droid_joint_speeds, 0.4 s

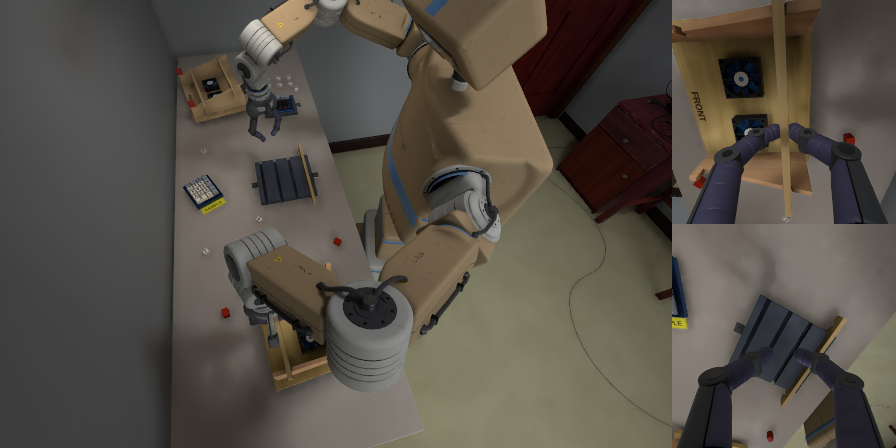R joints 115 3 -124 67 -71 34 -71, 475 -162 162, -1 -4 -100, -72 -69 3, 21, tips 0 -19 146, 0 18 147. L joints 124 50 -133 106 -69 16 -19, 372 391 125, -2 -1 -100, 93 36 -2, 3, tips 0 11 145, 0 -9 146. Torso joints 486. Base. Camera 256 569 841, -1 -52 -85, -100 -5 4

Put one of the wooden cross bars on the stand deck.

[0.00, 0.00, 0.00, 0.00, 0.00, 0.00, 0.00, 0.84, 0.000, 0.000, 0.000, 0.000, 0.000, 0.000, -0.19, 0.04, 0.11, -0.03, 0.00, -0.12, -0.03, 1.00, 0.000, 0.000, 0.000, 0.000, 0.000, 0.000, 0.001, 0.000, 0.000, 0.000]
